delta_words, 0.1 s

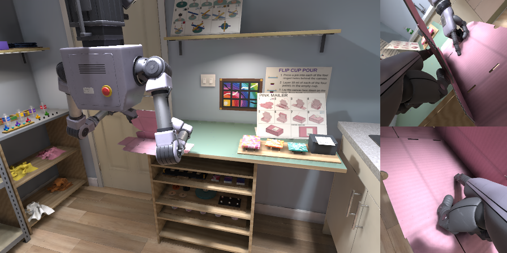R -167 639 1241, -13 98 -16, -28 12 95, 5, tips 32 76 90, 31 148 91, 5 43 74, -11 40 66, -27 37 61. L -375 536 1450, 24 96 15, -91 17 38, 2, tips 33 -78 95, 31 -147 92, 5 -44 74, -11 -40 66, -27 -37 60. Base. Camera 1448, -1 36 93, 100 4 0

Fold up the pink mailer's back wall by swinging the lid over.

R right 1 down 13 near 7 tipnear 4 tipright 1 close 5t500500500i499492510m500501501r500500500l500500501 L left 14 down 10 near 30 ccw 1 tipleft 4 open 2t500502500i500498497m500500500r500500499l499500500 B500500500
